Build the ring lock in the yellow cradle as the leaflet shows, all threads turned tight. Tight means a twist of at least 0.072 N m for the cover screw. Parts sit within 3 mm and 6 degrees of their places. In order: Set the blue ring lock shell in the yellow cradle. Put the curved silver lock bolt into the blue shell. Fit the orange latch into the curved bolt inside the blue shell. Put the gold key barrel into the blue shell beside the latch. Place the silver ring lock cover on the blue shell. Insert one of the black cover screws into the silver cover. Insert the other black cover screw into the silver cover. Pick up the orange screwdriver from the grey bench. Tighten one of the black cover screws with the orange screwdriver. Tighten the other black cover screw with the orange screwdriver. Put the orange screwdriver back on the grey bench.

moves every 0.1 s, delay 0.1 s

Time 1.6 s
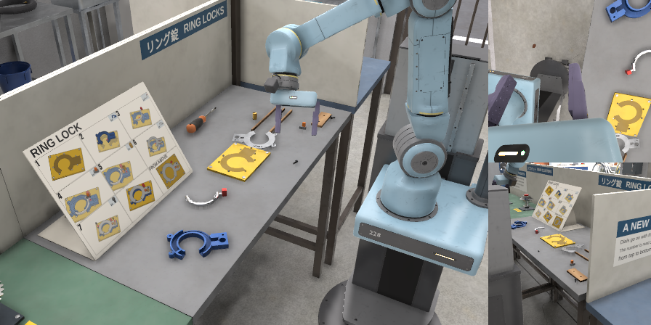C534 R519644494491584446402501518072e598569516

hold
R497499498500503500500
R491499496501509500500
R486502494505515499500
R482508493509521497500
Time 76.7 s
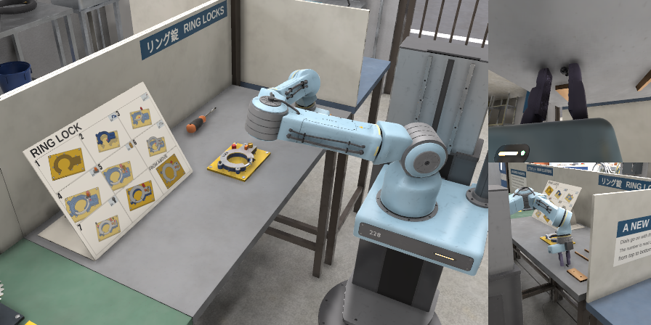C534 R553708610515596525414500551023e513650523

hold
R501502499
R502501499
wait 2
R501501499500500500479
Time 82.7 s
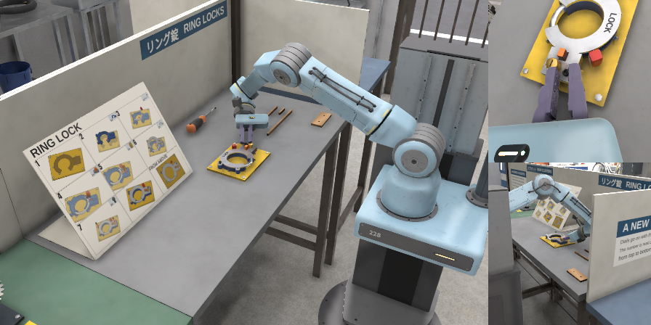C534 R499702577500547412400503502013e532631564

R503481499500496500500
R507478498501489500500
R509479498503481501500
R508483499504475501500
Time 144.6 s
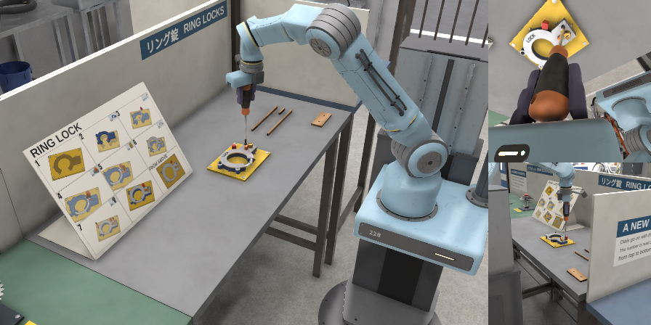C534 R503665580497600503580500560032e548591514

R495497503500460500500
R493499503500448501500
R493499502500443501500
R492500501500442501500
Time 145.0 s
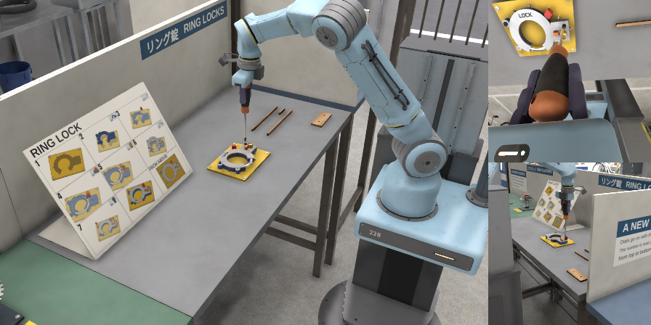C534 R501664581496600501527500596032e552588520

R492500499500443501500
R493500497500442501500
R493500495500441501500
R494499495501442501500e507498516
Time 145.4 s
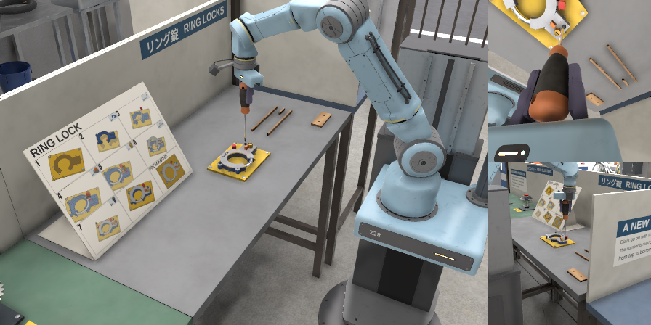C534 R498664581496600497444500583032e555586528

R496500493501442500500e508498514
R498500493500442500500
R499500492500442501500
R501500492500442501500
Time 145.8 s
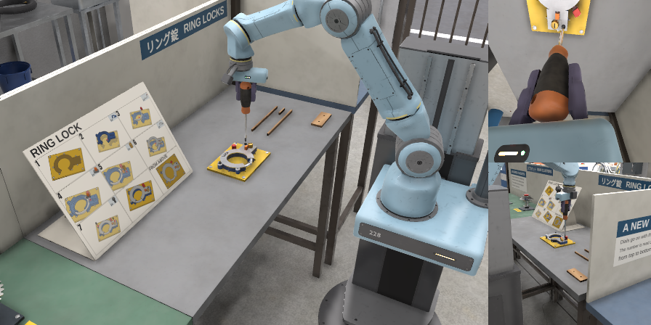C534 R496664578499600496402500520032e558585534

R503500492501442501500
R504500493501442500500
R506500494501442500500
R507500496500442500500
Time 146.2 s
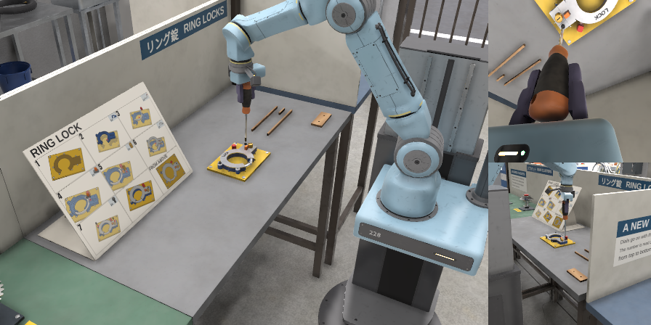C534 R497664575503600497429500429032e562584537

R507500498500443501500
R507500499500444501500
R508500500501445501500e513496509
R508500502501444501500
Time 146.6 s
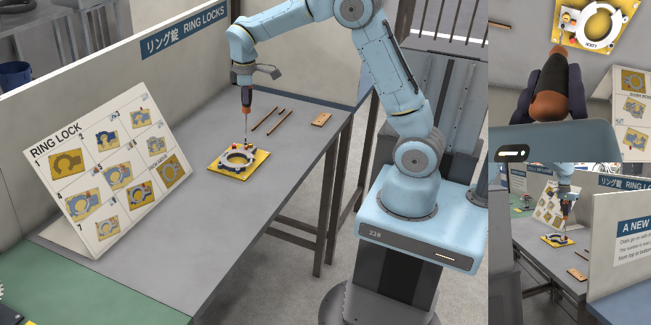C534 R501664574504600500507499400032e566582539

R507500504501446500500
R505500504500447500500
R504500506500447500500
R504500507500447501500
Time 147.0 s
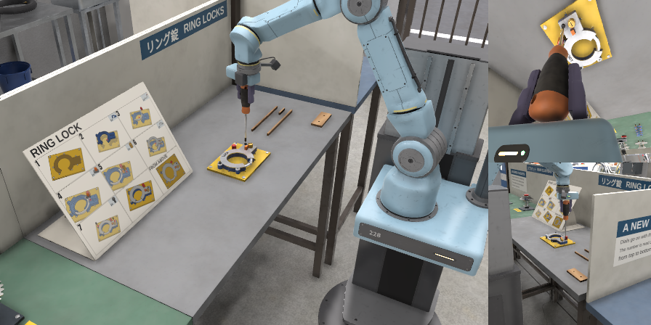C534 R503665575502600503577500436032e570581543

R502500507500447501500
R500500507501447501500e508501514
R499500507501449500500
R499500506500454500500
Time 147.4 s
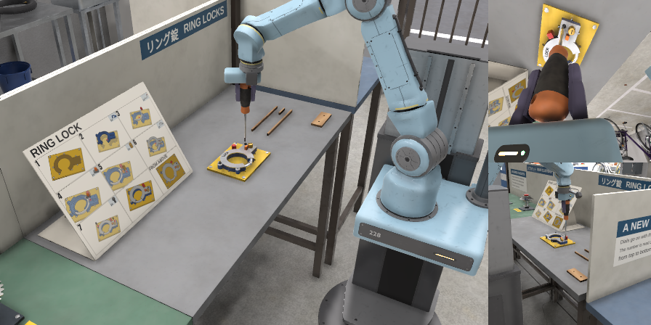C534 R504665578499600504600501502032e574581548

R498500505500462500500
R498500504500474500500
R498500502500484500500
R499500500500493500500
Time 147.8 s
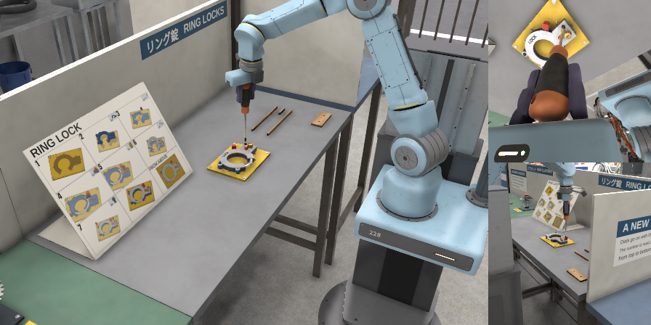C534 R503665580498600503582500557032e575582552

R500500500500498500500
hold
hold
R501501499
R502502499
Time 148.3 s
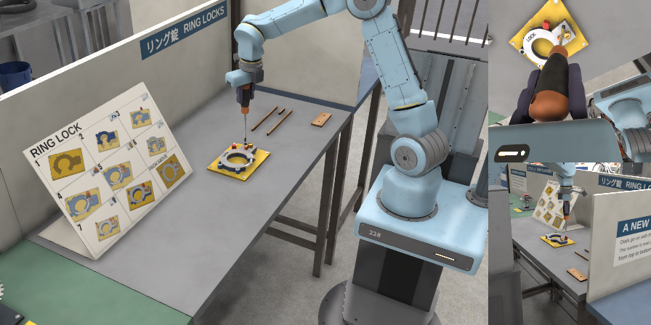C534 R503665580497600503579500561032e575582553

R501504500
R500505500
R500505500
R500504500
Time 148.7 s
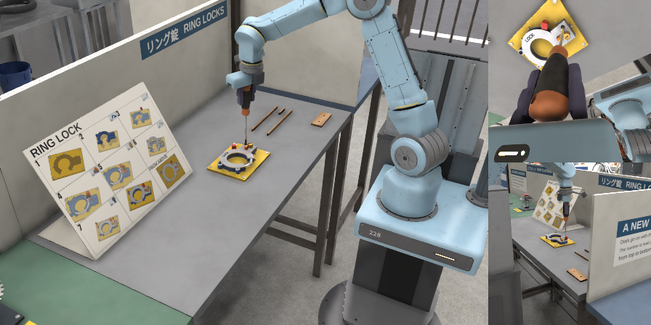C534 R503667580497600503580500561032e575583553

hold
hold
R500504499500506500500
R500504498500513500500
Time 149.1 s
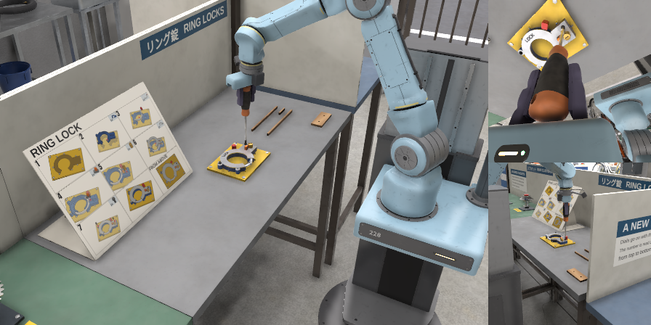C534 R503667580497600503580500561032e575583553

R501504497500523500500
R501504496499533500500
R501504494499543500500
R500504492500550500500
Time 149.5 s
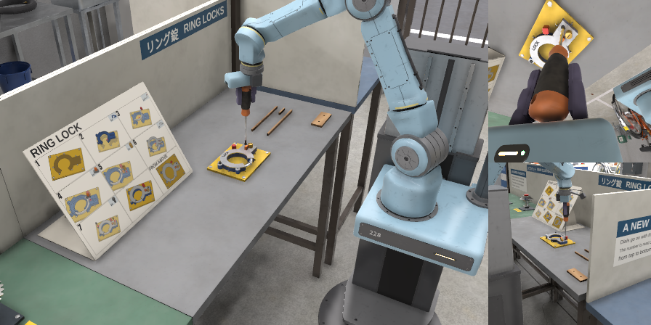C534 R504667579498600503595500532032e574582550

R499504492500554500500
R498504493499554500500e493500492
R497504493499553500500e492501493
R495503493500554500500e491502492
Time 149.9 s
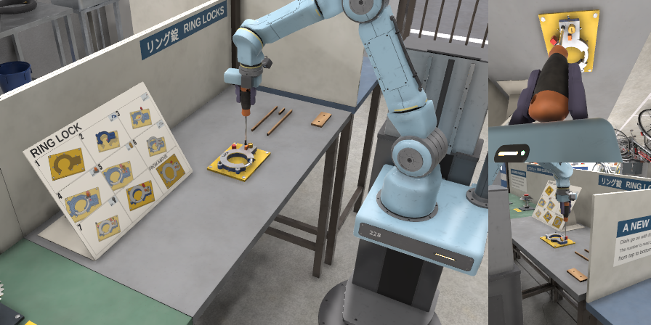C534 R504667576501600503590500457032e571581545

R494503494500555499500e489503491
R493503496499556500500
R493503498499556500500
R492503499499556500500
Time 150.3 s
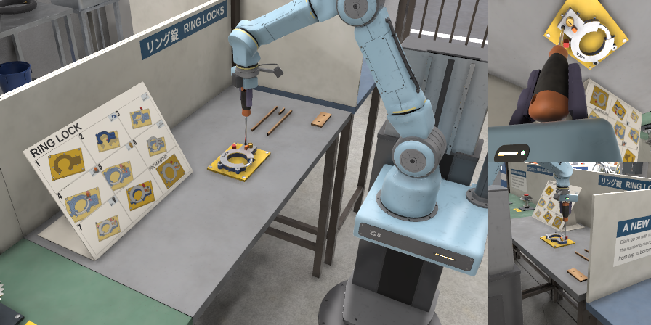C534 R502667574503600501531500405032e568582541

R492503500499556499500
R492503502499558499500
R493503503499559499500
R494503505499559500500
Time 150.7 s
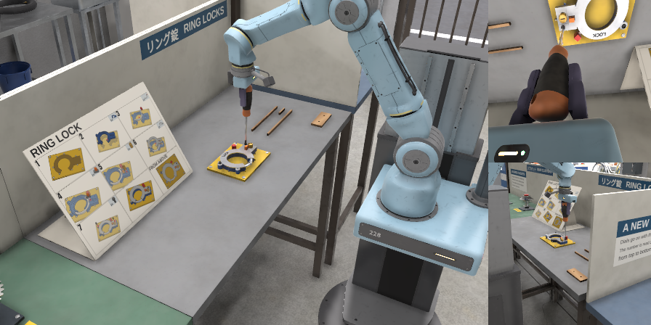C534 R498667574503600498449500414032e562584538

R495503506499559500500
R496503507499560499500e491505495
R498503507499560499500
R500503507499559500500
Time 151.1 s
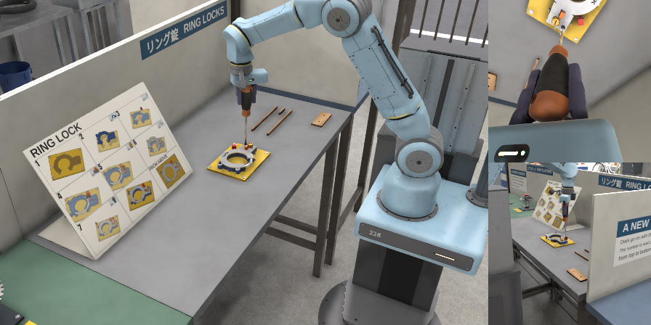C534 R496667577500600496401500485032e558586535

R502503507499559500500
R503503506499559499500
R505503506499559499500
R506503504499559500500
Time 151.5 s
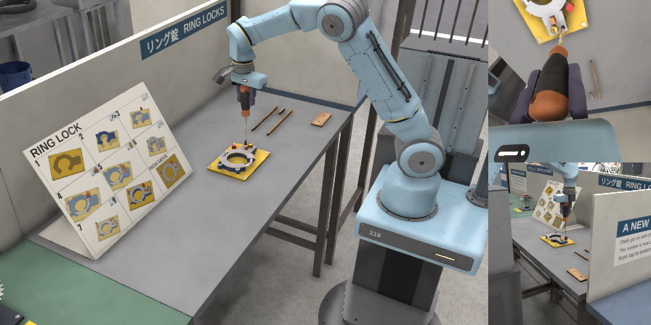C534 R497666580497600497425500566032e555587530

R507503503499559500500
R507504501499559499500e492504483
R507504499499560499500e491505482
R508504497499560499500
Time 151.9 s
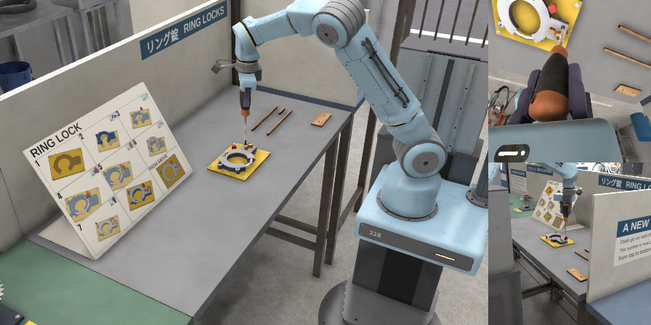C534 R500666582496600500492500600032e552588523

R507504496499556499500
R505504495500546499500
R503504496500533499500
R501504497500518499500
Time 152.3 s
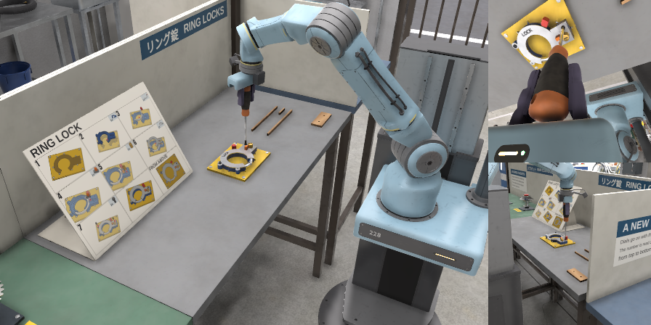C534 R503666581496600502569501572032e548591514

hold
hold
R499498500500498500500
R499494500500495500500
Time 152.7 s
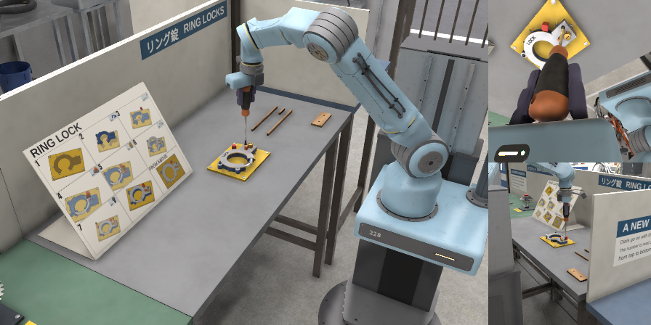C534 R503666580497600503583500555032e546592512

R499492501500486500500
R498495502500475501500
R495498504500460501500
R493499503500448501500
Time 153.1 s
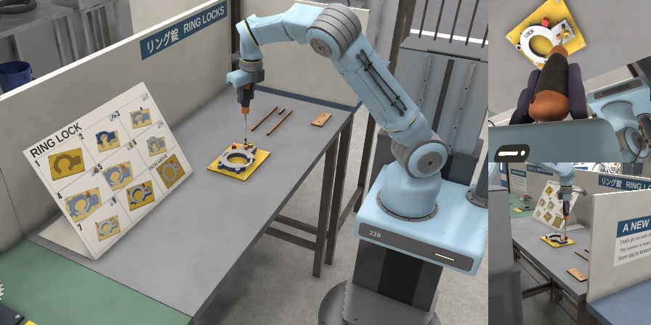C534 R503664580497600503570500572032e549590515

R492499502500444501500
R492499500500442501500
R492500499500441501500
R493500497501442501500e509496520
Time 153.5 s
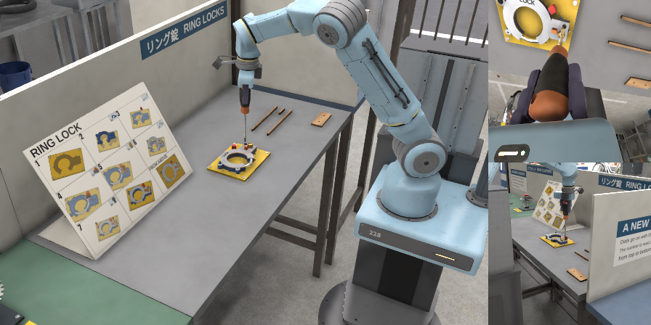C534 R500664581495600499495501600032e553587524

R494500496501442501500
R495499494500442501500
R496500493500442500500
R497500492501442500500
